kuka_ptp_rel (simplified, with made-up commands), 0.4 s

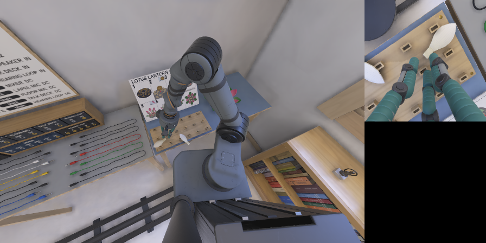R joints 20 -79 29 133 45 20 -23, 303 243 56, -15 20 -97, -47 85 25, 23. Torso joints 691. Base. Head -4 61. Camera 5 165 759, 48 -3 -88, -7 -100 0

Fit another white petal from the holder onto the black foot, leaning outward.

PTP_REL {A1 2.66, A2 -5.05, A3 3.84, A4 -2.89, A5 6.07, A6 -1.39, A7 -3.77}
